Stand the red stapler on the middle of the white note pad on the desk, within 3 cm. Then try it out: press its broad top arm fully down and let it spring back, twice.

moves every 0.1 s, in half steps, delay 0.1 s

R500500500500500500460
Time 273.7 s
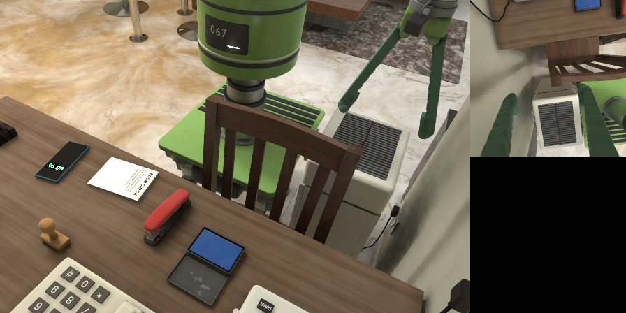C544 R582608390500600500413500549140e549460452

R491498499498500499460
R474496497498500496460
R448494493494502494500
R423492490491504492460
R407492488486506492460
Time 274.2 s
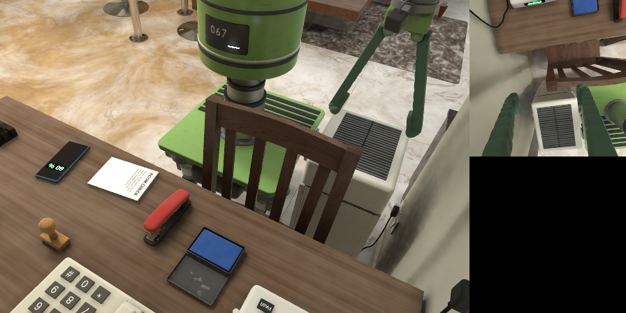C544 R574608389503600496413505550128e545457453

R399494488483506493460
R395496486482506495465
R395500486482506499500
R394506488483506502500
R395510486484508504500
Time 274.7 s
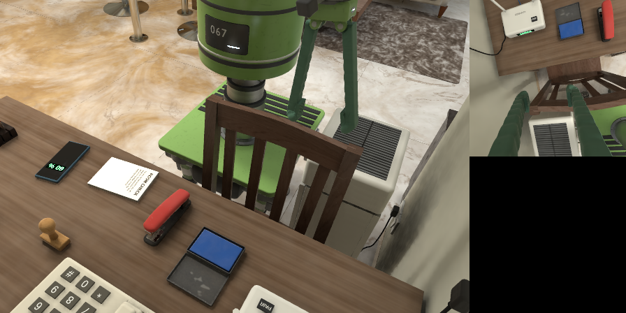C544 R546607385509598480417518552083e528449458

R393514485483508506500
R393518485483506509500
R395522486485506510500
R396528484484506512500
R394536488486504513500
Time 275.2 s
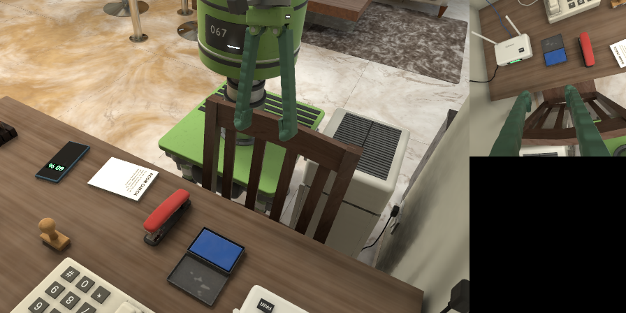C544 R517611381502594465419522555080e516448457

R391544488489502515500
R391550488490502517500
R400554486491502520500
R410562488493500521500
R417570485494500522500
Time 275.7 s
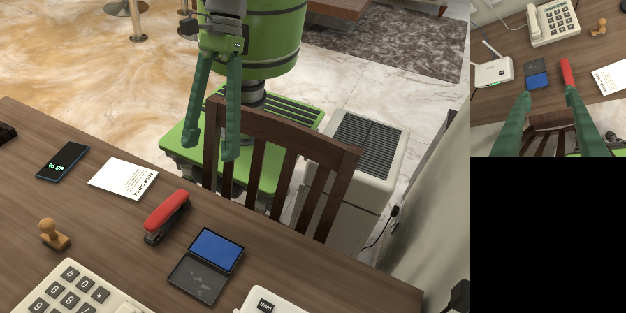C544 R490623378488589457417515554080e505457447

R427576486495498520500
R441576487497494521500
R458566490498494520500
R475550491498496515500
R489530496
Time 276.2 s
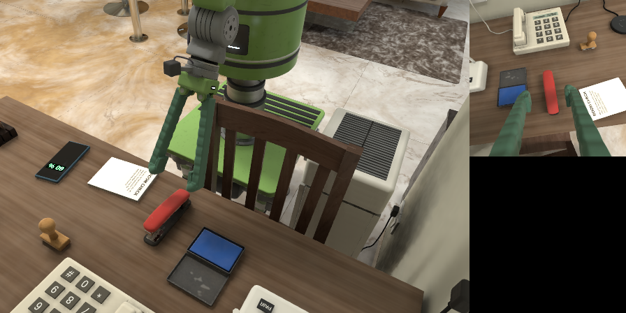C544 R473642375475585454413502550080e497475432

hold
hold
hold
hold
R500502500
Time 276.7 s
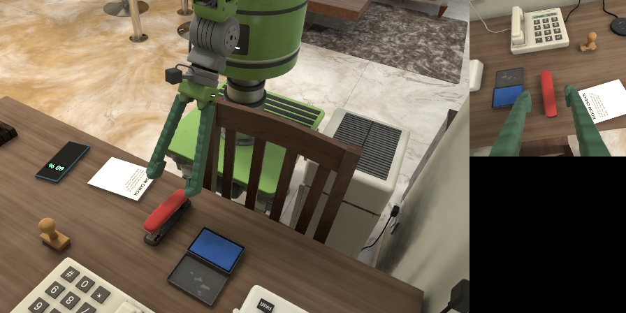C544 R472644374473584453413500550080e497480429

hold
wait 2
R499512495
R496526491
R490540485500498500500
R488550481
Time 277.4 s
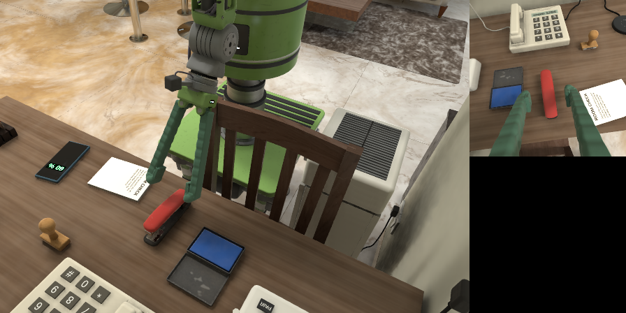C544 R471648373474584453413500550080e496482428

R489550482
R493542484
R493532489
R493524492
R498514496
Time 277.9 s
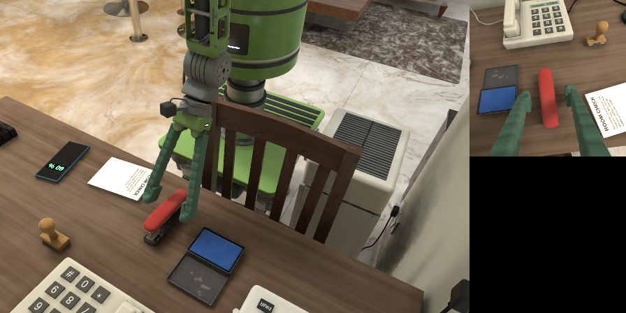C544 R468660369474584453413500549080e494494422

hold
hold
hold
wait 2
R498498499
hold
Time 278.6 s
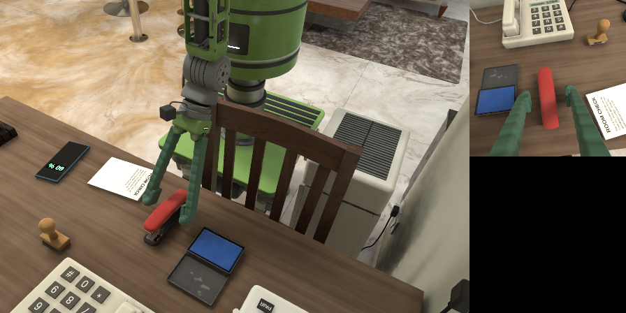C544 R468661368474584453413500549080e493496422

R500498500
hold
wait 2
R500500500499500502460
R500500500499500502460
R500500500500500500460
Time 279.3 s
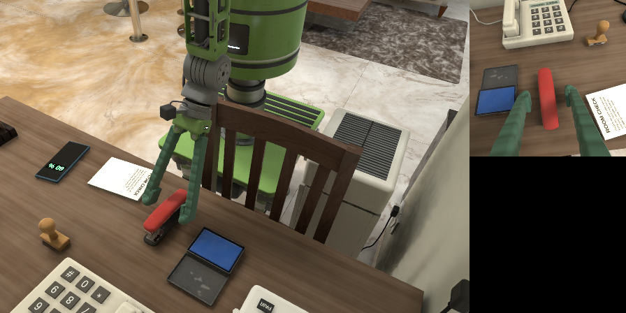C544 R468661368473584453413500549080e493496422

hold
hold
R500500500500500500460
R500500500500500500460
R500500500500500500460
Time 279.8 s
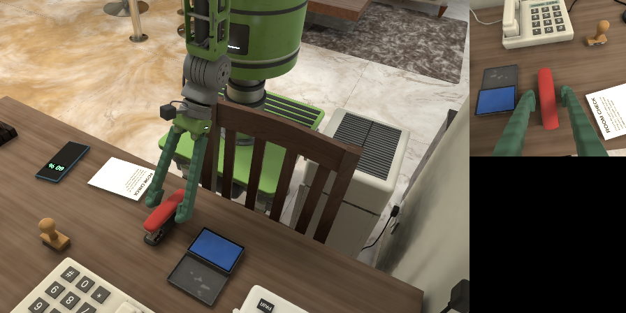C544 R468661368474584453413500549056e493496422

R500500500500500500460
R500500500500500500460
R500500500500500500465
hold
R500492500
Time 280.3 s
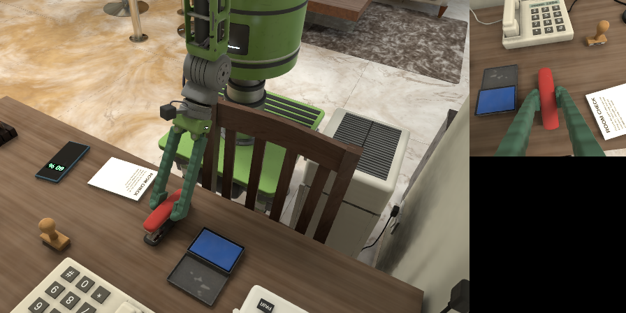C544 R468661368473584453413500549034e493496422

R500478500
R493456505500502500500
R484438516500504500500
R467440534500508500500
R447462553500510500500
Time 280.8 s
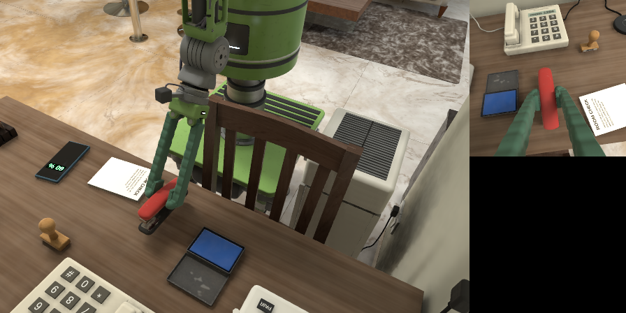C544 R466650371473584453414500551034e493488426

R435484562500510500500
R432494567502512501500
R431498569502512501500
R432498567502512501500
R433504565500512500500
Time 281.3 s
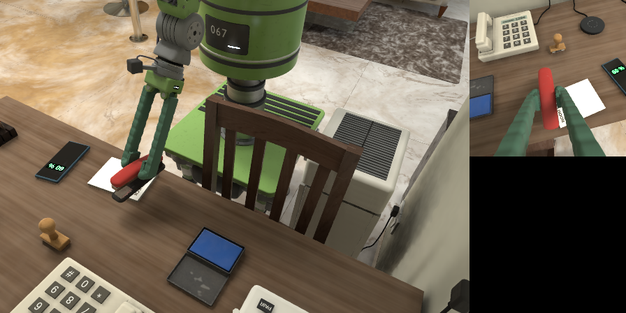C544 R448647389469584456419500559034e480481433

R437512561501512503500
R453520547501508503500
R476526526502506501500
R491522508
R499510502
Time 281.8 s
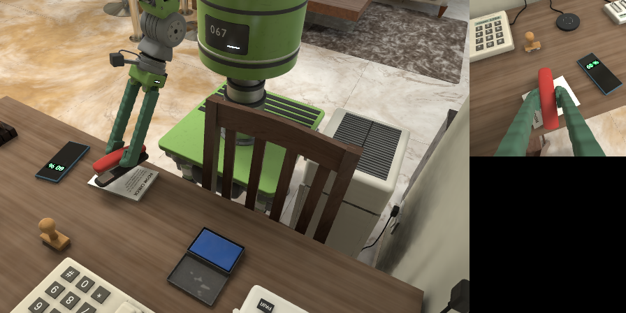C544 R436652400465584459424500565034e467485438

hold
hold
R500508500
R500518500
R502520501498500499500
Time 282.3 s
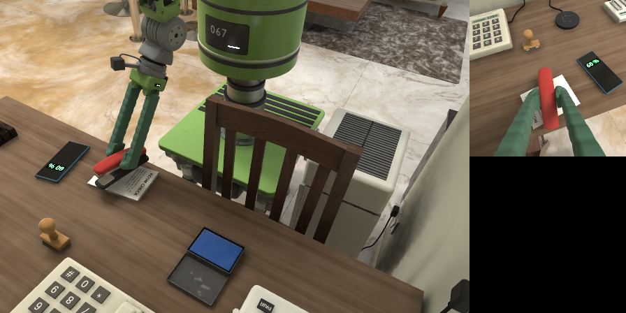C544 R435654401465584459424500565034e466487437

R501520503
R499518502
R502514501
R502508501
hold
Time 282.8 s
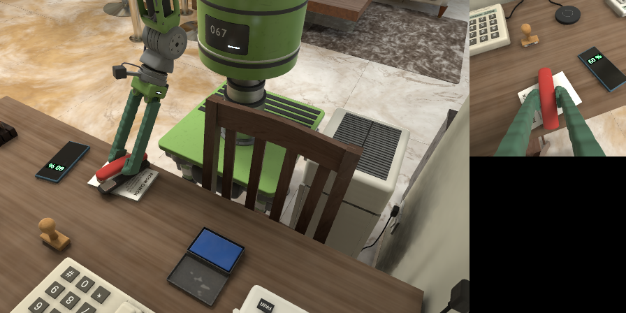C544 R436659401465584459424500565034e465493435

hold
R500502500501500498521
hold
hold
hold
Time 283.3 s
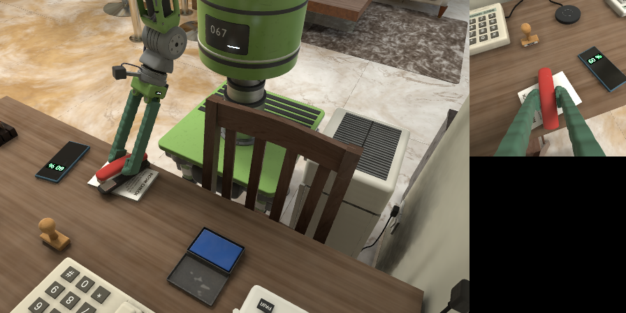C544 R436659401465584459424500565035e465493435

hold
hold
hold
hold
R499492497
R496476495
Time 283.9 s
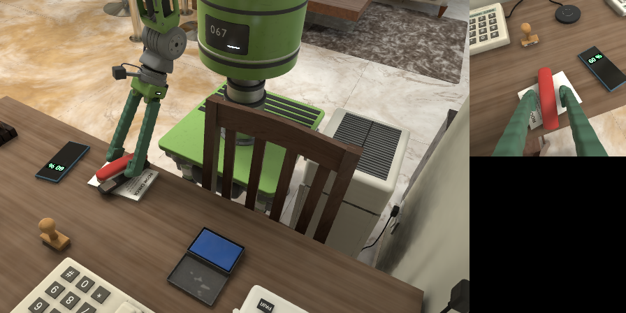C544 R436659401465584459424500565055e464493435

R484460484
R468452468500502500500
R463458460
R467474465
R478488478
